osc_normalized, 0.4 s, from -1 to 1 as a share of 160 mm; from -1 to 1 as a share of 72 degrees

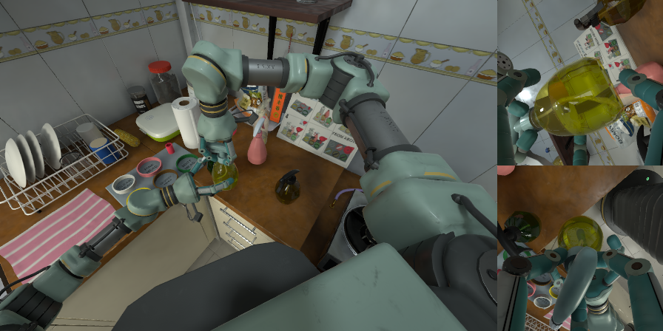R 470 -101 284, 0 0 -100, -77 63 0, 27, tips 0 -25 147, 16 12 145, -17 8 146. L 470 -96 202, 9 -100 0, 0 0 -100, 102, tips 0 59 146, 52 -30 146, -52 -29 146. Base. Head -22 49. Camera 100 -30 671, 61 -25 -75, -38 -92 0

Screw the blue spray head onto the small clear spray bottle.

[0.000, 0.000, 0.000, 0.000, 0.000, 0.000, 0.84, 0.000, 0.000, 0.000, 0.000, 0.000, 0.000, -0.011, 0.002, 0.009, -0.008, 0.088, 0.002, 0.000, 0.000, 0.000, -0.44, 0.000, 0.000, 0.000, 0.000, 0.000, 0.000, 0.000, 0.000, 0.000, 0.000, 0.000, 0.000, 0.000, 0.000]
